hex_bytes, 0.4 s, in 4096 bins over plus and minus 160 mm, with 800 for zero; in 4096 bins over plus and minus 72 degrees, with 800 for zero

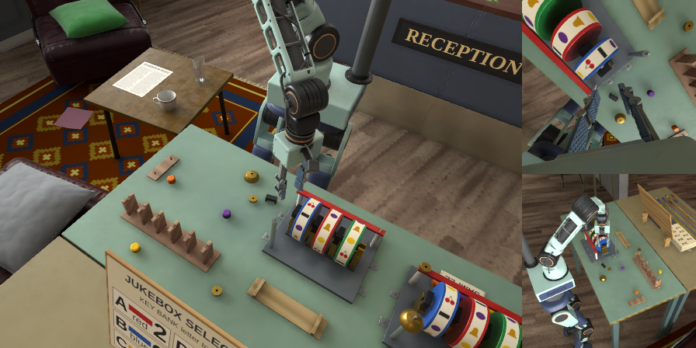R 110 699 554, 1 100 0, -85 0 -53, 44. Base. Camera 855, 4 76 65, 100 -5 0

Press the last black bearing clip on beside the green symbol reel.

6A980190F8057F39C6AE1800800800
